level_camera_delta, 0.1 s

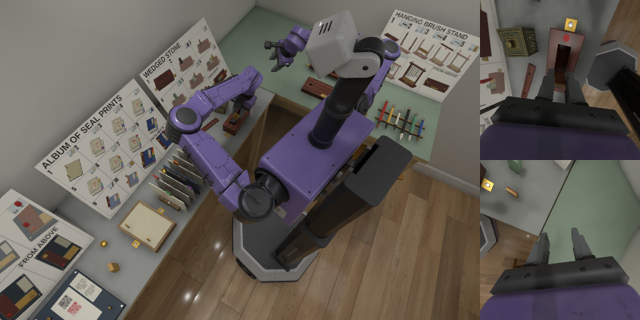R 190 777 928, -26 88 39, -17 -44 88, 44. L 38 865 721, -15 98 9, 85 18 -49, 24. Base. Camera 949, 4 87 49, 100 -5 0

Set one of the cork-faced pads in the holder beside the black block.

R500500500 L500504500497500496491 B500500500
